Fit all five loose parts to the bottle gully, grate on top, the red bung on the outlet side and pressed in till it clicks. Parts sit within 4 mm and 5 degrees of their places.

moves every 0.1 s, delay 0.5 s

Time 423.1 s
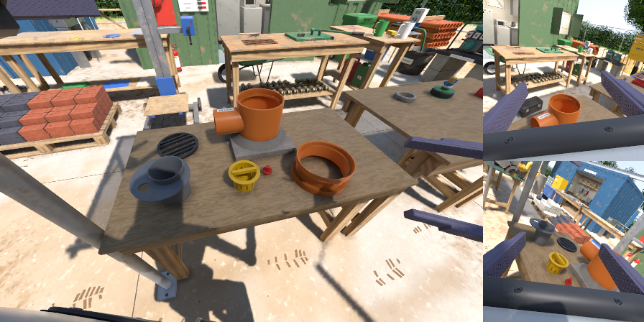C545 R573557301409508540535466587128e612593215 L452500343551507586583468454128e373554270

hold
R500497500 L500497500
R500490500e500491500 L500491500e500490500
R500482500e500482500 L500482500e500482500
R500477500e501478500 L500476499e500476501
R500476500e502478501 L500476500e500476501
R500478500e500479501 L500479501e500478500
R500481500e499480499 L500481500e500481499
R500486500e497482498 L500485499e501486498
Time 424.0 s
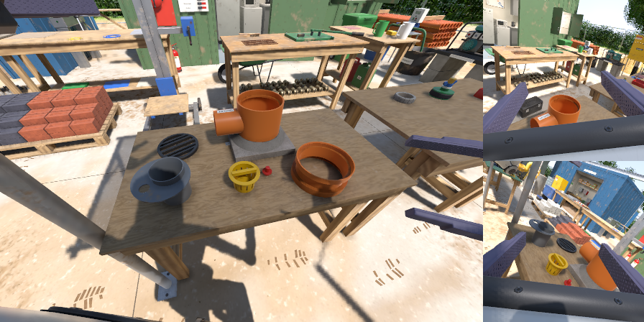C545 R573556301409508540535466587128e612592216 L452499343551507586583468454128e373553270

hold
hold
hold
hold
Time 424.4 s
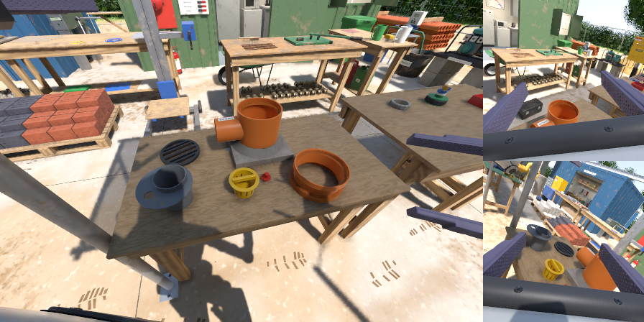C545 R573556301409508540535465587128e612593216 L452499343551507586583468454128e373554270

L500499500
hold
L500499501
L499496502501499498500
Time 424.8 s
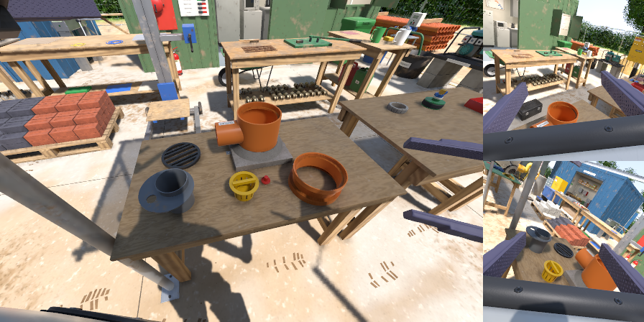C545 R573557301409508540535466587128e611593215 L452500343551507586583468454128e373554270

L497492504503498496500e500503499
L496488505505498494500e500504498
L495483506506498493500e500504499
L493479507508497491500e501505499
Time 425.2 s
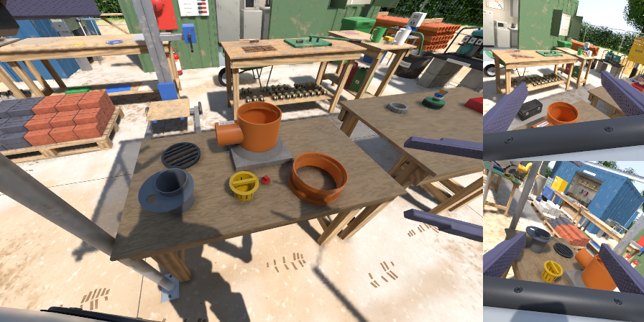C545 R573557301409508540535466587128e611593216 L452500343551507586583468454128e373554270

L492476507510497490500e502507499
L491474505511498489500e502509499
L489471502513498488500e502509498
L489469499515498488500e501511497
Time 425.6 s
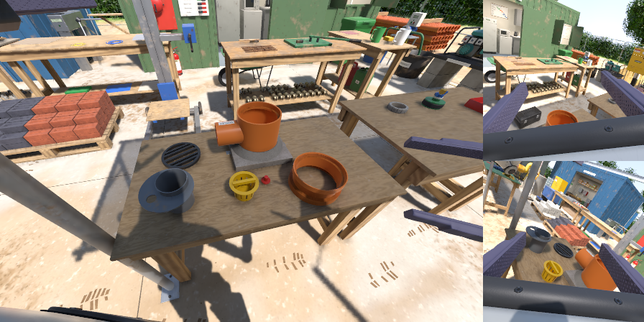C545 R573557301409508540535466587128e612593216 L450494345549497587581464454128e373555270

L491469495516499489500e501510497
L493471490518501490500e504512497
L495473485519503492500e504514496
L499477480519504494500e503513495
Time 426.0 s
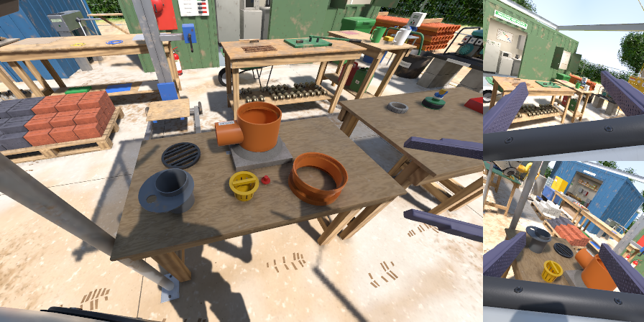C545 R573557301409508540535466587128e611593216 L446483348543475587576459450128e374558269

L504482476519505497500e503513495
L510489472519507501500e504514494
L516498471518508504500e504514493
L523508471516509508500e503514492
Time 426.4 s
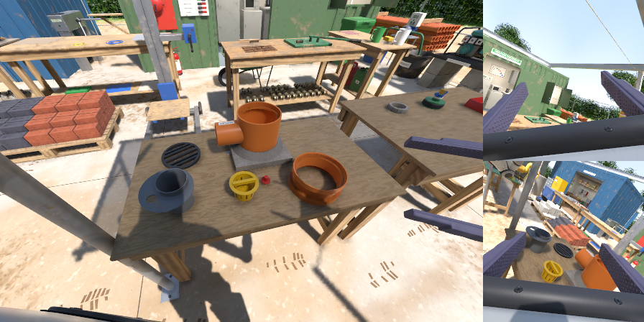C545 R573557301409508540535465587128e611593216 L443470343538447576569462438128e375563267

L529518472514509512500
L533529475511509516500e503513490
L536541479507509519500e502511488
L537553486503509522500e502511488
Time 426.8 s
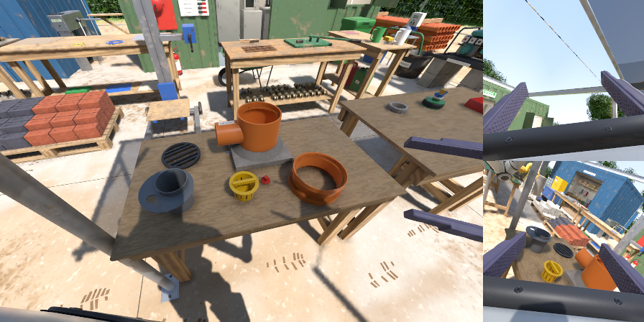C545 R573557301409508540535466587128e611593216 L447465332545429554562482424128e376568264

L536562492500508524500e502510488
L531570498496505526500e502509487
L525577502492503528500e501508487
L517582506489501528500e501507487
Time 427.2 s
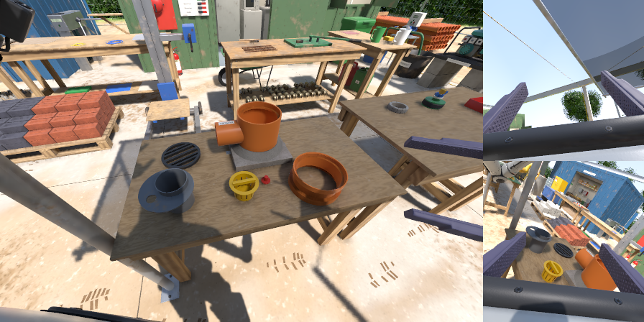C545 R573557301409508540535466587128e612593216 L463481320570437533550511414128e377574260

L509585510487499527500e500506487
L500585512485496526500e500504487
L492583511484494526500e500504488
L484579510484493524500e500503489
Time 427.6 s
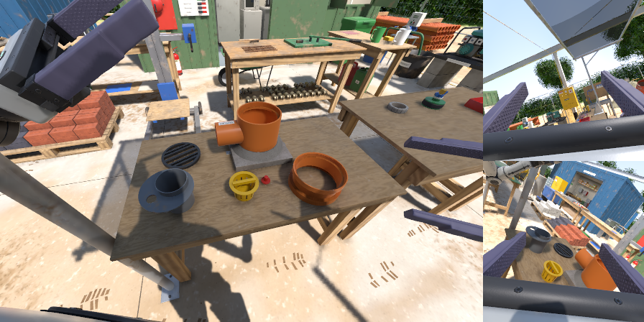C545 R573557301409508540535466587128e611593216 L476513319591472531537520409128e379580254

L478573509484491522500e499502489
L474567507484490520500e499501490
L472559504485490518500e500501491
L471551502486490516500e500501493
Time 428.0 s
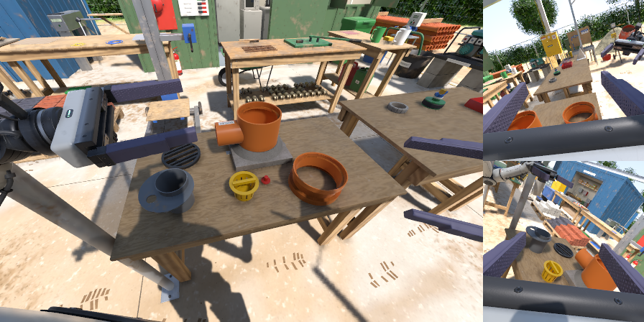C545 R573557301409508540535466587128e611593216 L474550324591515538536513408128e380583248

L472543500488490514500e500500494
L475535499490491512500e499500494
L478527498492493510500e500500496
L483520498494495508500e500501498
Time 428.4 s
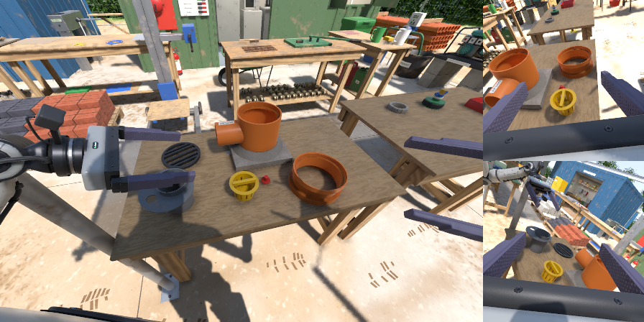C545 R573557301409508540535465587128e611593216 L463578327576549543547504412128e380585243

L489513499496496505500
L494507499
hold
hold
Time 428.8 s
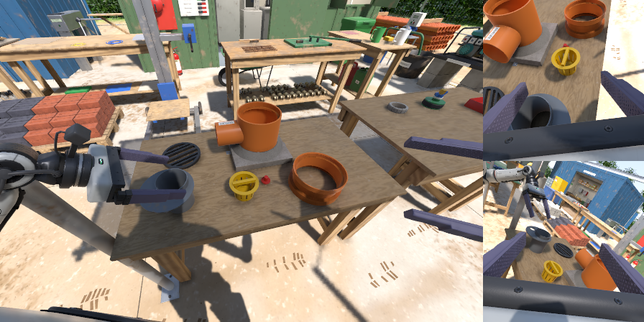C545 R573557301409508540535466587128e611593216 L453592326563565543557500418128e380586240

hold
hold
Le503503502
Le511512504
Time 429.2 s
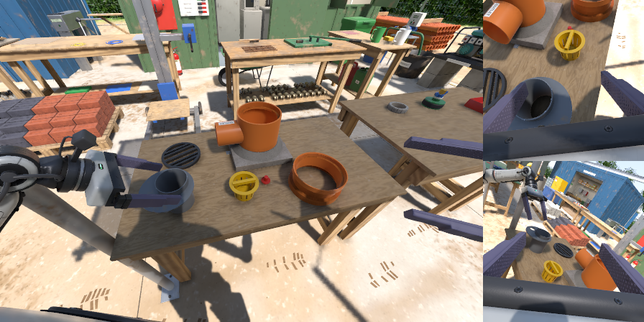C545 R573557301409508540535466587128e611593216 L450596326558569543560500420128e380586239

Le520520506
Le524523507
Le525521508
Le520515507
hold
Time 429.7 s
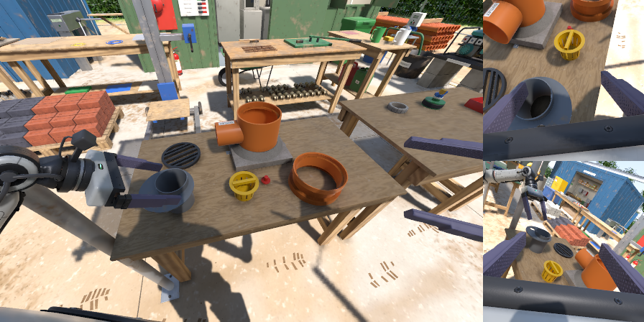C545 R573557301409508540535466587128e612593216 L450595326558569543559500420128e382588239

hold
hold
B500500499
B500500494
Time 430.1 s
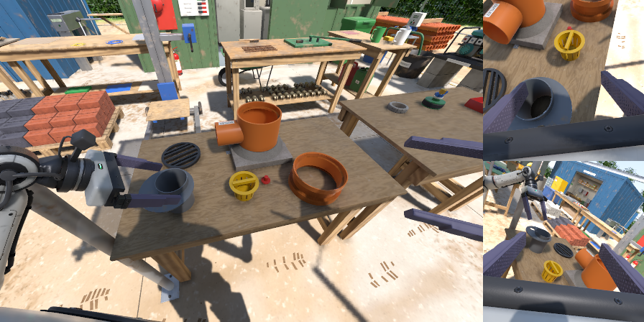C545 R573557301409508540535466587128e612593216 L450595326558569543559500420128e392597242

B500500486
B500500477
L501500500 B500500470
R501500499 B500500462
B500500455
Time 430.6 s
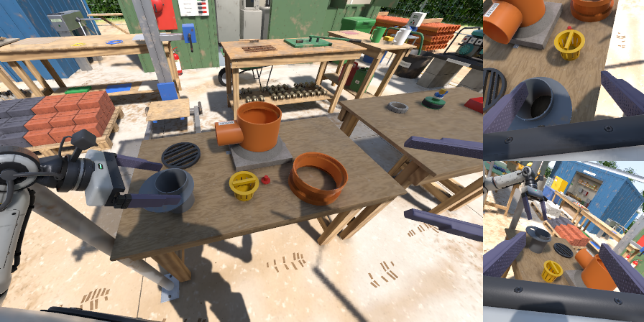C545 R573557301409508540535466587128e612593215 L450595326558569543560500420128e393597243

B500500448
B500500442
L501500500 B500500436
B500500432
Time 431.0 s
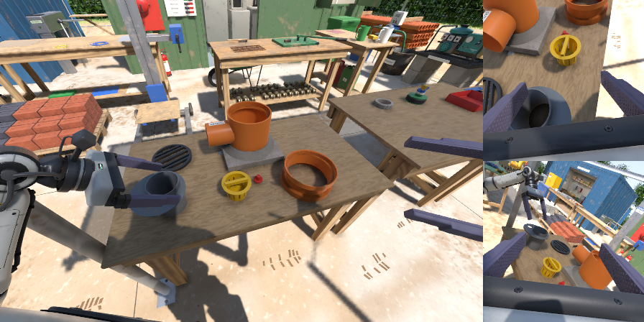C545 R573557301409508540535466587128e612593214 L450595326558569543560500420128e393597244

B500500428
B500500424
B500500422
B500500420
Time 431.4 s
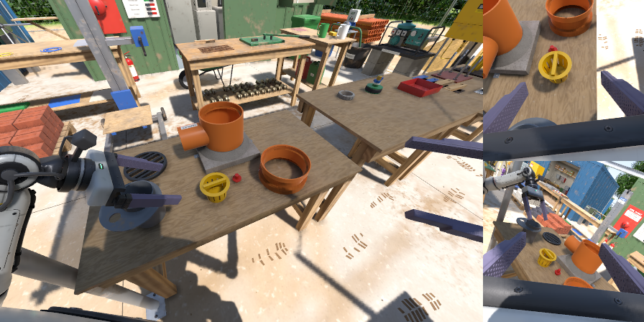C545 R573557301409508540535466587128e612593212 L450595326558569543559500420128e394597245

B500500419
B500500419
B500500420
B500500422
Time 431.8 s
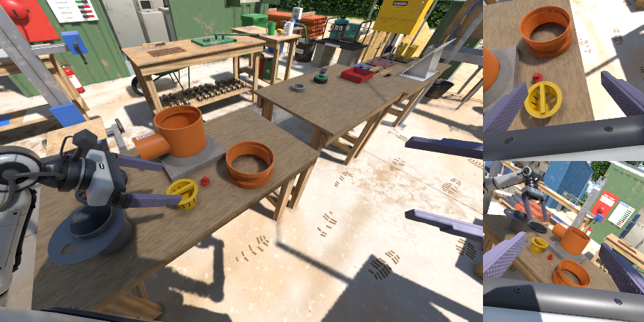C545 R573557301409508540535466587128e611593215 L450595326558569543559500420128e393597243

B500500424
B500500427
B500500432
B500500437
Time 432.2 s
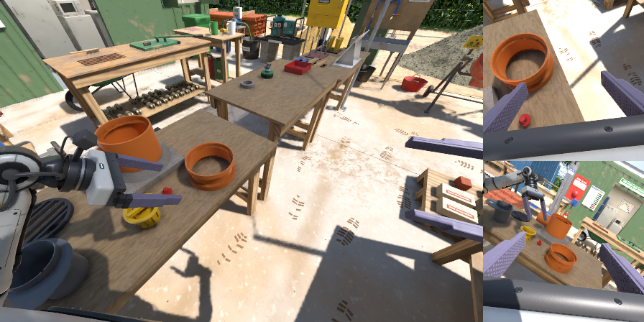C545 R573557301409508540535466587128e611593215 L450595326558569543559500420128e393597243

B500500442
B500500448
B500500455
L499500500 B500500462
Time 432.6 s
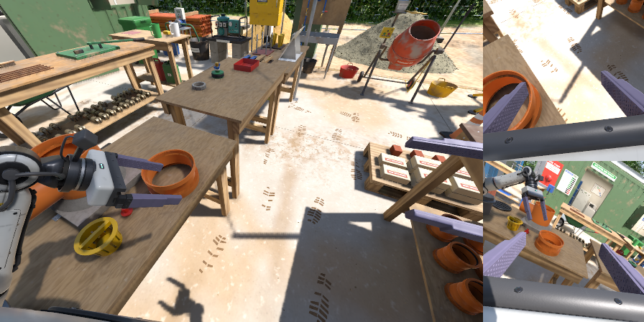C545 R573557301409508540535466587128e611593215 L450595326558569543559500420128e393597243

B500500469
B500500477
B500500485
R499500501 L499500500
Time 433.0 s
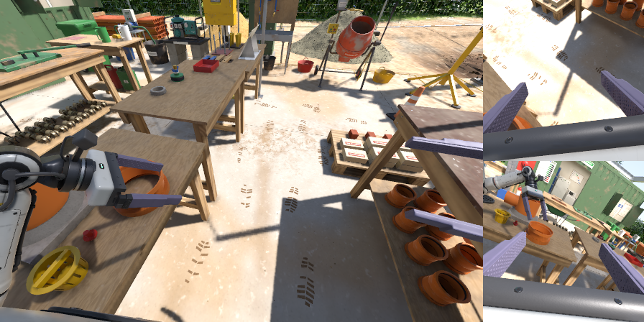C545 R573557301409508540535466587128e611593215 L450595326558569543560500420128e393597243

B501500501
B503500508
B506500516
B510500523
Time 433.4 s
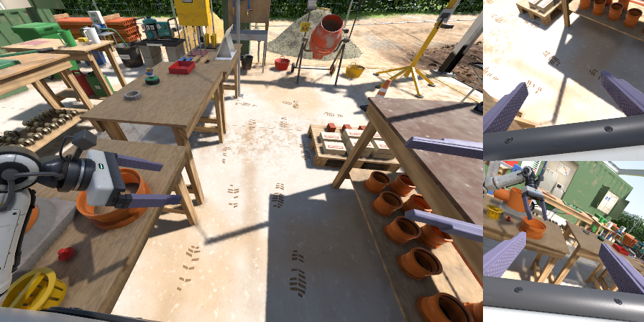C545 R573557301409508540535466587128e611593215 L450595326558569543560500420128e393597243

R499500501 L499500500 B512500529
B515501535
B517501542
L500500500500499501500 B519501548
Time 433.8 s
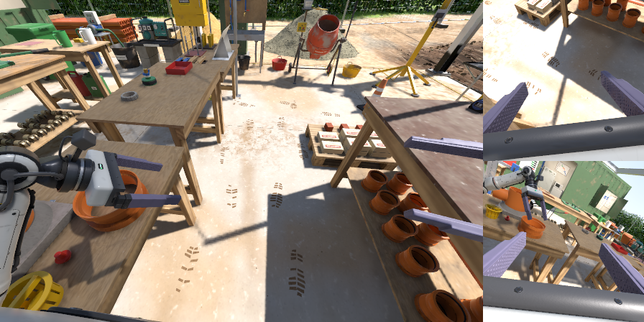C545 R573557301409508540535465587128e611593217 L450595326558569543560500420128e392597242

B522501553
L500500500500500500500 B524501558
L499501501 B526501563
R499500501 B527502567
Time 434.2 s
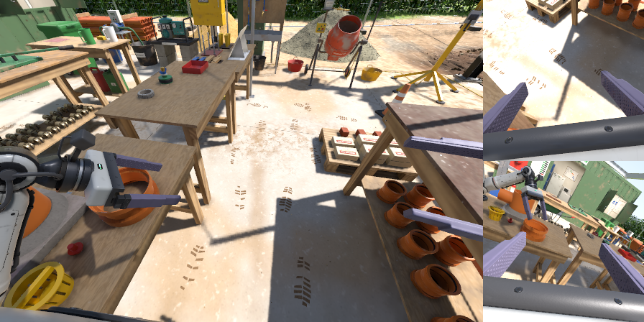C545 R573557301409508540535466587128e611593216 L450595326558569543560500420128e393597242

B529502571
B530502574
B531502577
B532503580
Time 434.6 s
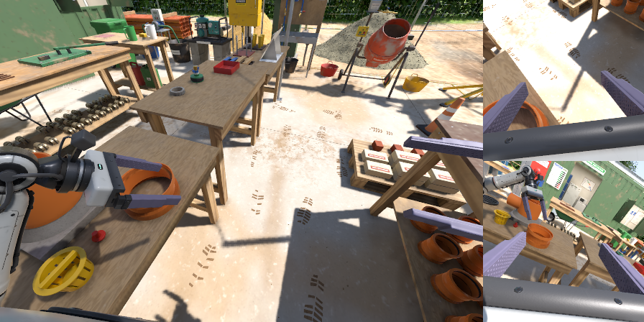C545 R573557301409508540535466587128e611593216 L449595326557569544560500420128e392597242

B533503581
R499500500500500500500 B534502582
B534502582
B533503582
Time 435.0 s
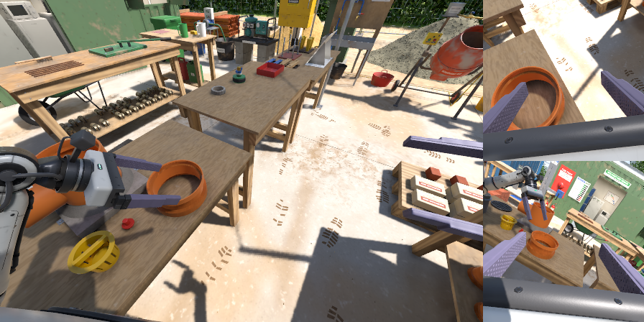C545 R572557301409508540535466587128e611593216 L449595326557569544560500420128e392597242

B533503581
B533502580
B532502578
B530502576
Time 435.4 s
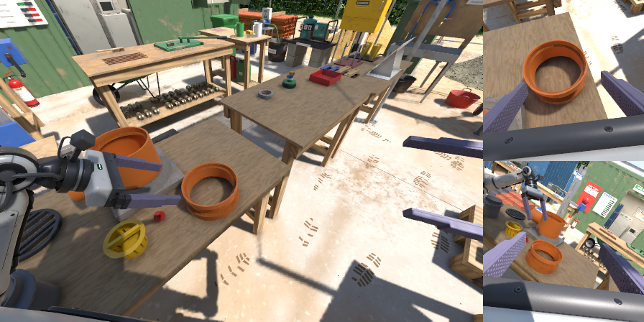C545 R572557301408508539535466587128e612593221 L449595326557569544560500420128e392597240

B529502573
B528502569
R501500500 B527502565
B525501560
